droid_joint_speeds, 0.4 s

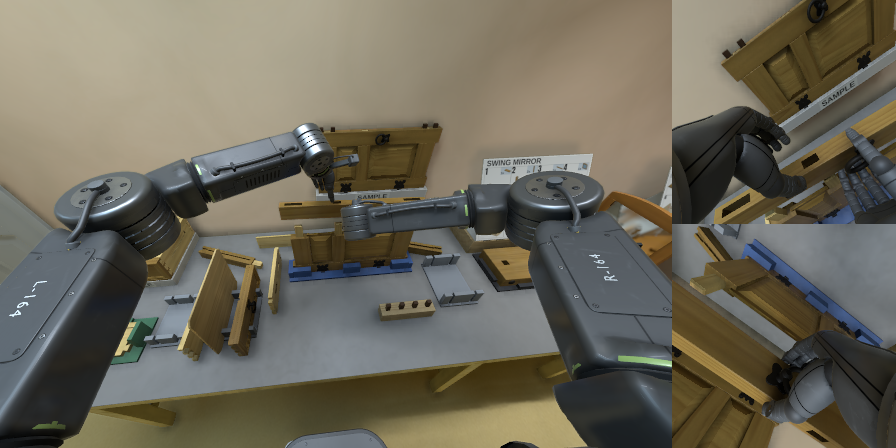R joints 94 29 -112 101 36 -69 -80, 638 -120 295, 99 -13 -5, -5 0 -100, 41, tips 12 11 104, 18 65 106, 4 65 105, -10 66 102, -23 67 91. L joints 94 12 -91 73 63 -67 71, 643 -40 357, 0 -17 -98, -100 -1 0, 41, tips 13 -12 105, 18 -66 106, 3 -66 105, -10 -67 102, -23 -68 92. Torso joints 788. Base. Head -5 43. Camera 138 -8 714, 73 -7 -69, -9 -100 0

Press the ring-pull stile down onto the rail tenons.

[-0.08, 0.02, -0.04, -0.01, -0.16, 0.07, 0.05, 0.67, 0.000, 0.000, 0.000, 0.000, 0.000, 0.000, 0.000, 0.000, 0.000, 0.000, 0.000, 0.000, 0.000, 0.000, 0.000, -0.18, -0.04, -0.07, -0.03, -0.18, 0.13, 0.10, 0.49, 0.000, 0.000, 0.000, 0.000, 0.000, 0.000, 0.000, 0.000, 0.000, 0.000, 0.000, 0.000, 0.000, 0.000, 0.000, 0.000, 0.000, 0.000, 0.000, 0.00, 0.00]
